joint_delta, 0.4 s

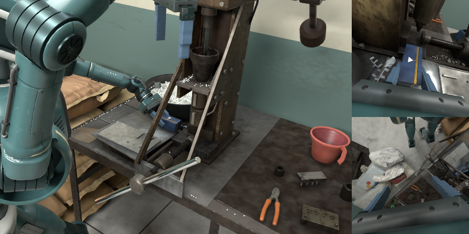R joints 170 20 -142 67 -24 115 -154, 360 -212 596, 0 0 -100, 0 100 0, 110. L joints 70 59 -92 69 -33 43 -83, 588 309 78, 44 -69 -58, -84 -55 1, 45. Torso joints 317. Base. Camera 87 -818 800, 38 78 -49, 91 -41 6

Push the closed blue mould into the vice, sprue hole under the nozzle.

R503502500504500499501500 L498505505505506500495488 B500500500
